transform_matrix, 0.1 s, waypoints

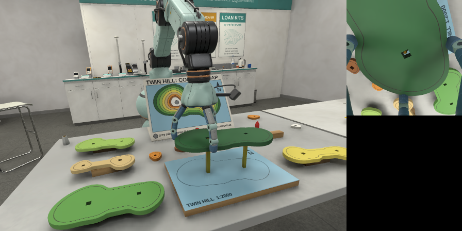R 655 -44 934, 1 0 -100, 53 -85 0, 131, tips 0 -79 147, 62 35 148, -61 34 148. Base. Camera 1064 -228 1128, -93 25 -28, 28 96 -5
matrix: 0.851 0.525 0.007 0.655 0.525 -0.851 0.003 -0.044 0.008 0.001 -1.000 0.934; gripper: 0.131; thumb: 0.000 -0.079 0.147; index: 0.062 0.035 0.148; middle: -0.061 0.034 0.148
base: 0.000 0.000 0.000

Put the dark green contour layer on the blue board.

matrix: 0.843 0.537 0.008 0.654 0.537 -0.843 0.001 -0.042 0.007 0.004 -1.000 0.931; gripper: 0.116; thumb: 0.001 -0.042 0.151; index: 0.010 0.006 0.143; middle: -0.012 0.007 0.143
